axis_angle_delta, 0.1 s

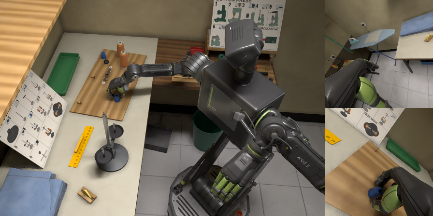R 258 -594 47, -1 -1 -100, 67 -74 0, 36, tips 15 21 124, 24 72 125, 6 72 125, -10 40 66, -22 39 59. L 341 257 448, 0 -1 -100, -100 0 0, 96, tips 15 12 123, 21 -106 124, 4 -106 125, -13 -107 122, -28 -104 102. Base. Camera 793 489 1311, -41 -52 -75, -80 60 2

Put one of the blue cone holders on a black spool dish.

right position: 0.0 0.0 0.0; gripper: 2.7; thumb: 0.0 0.4 0.0; index: 0.0 -0.5 0.0; middle: 0.0 -0.5 0.0; ring: 0.0 0.0 0.0; little: 0.0 0.0 0.0
left position: 0.0 0.0 0.0; rotation: -0.65 0.76 0.02 0.1
base: 0.0 0.0 0.0
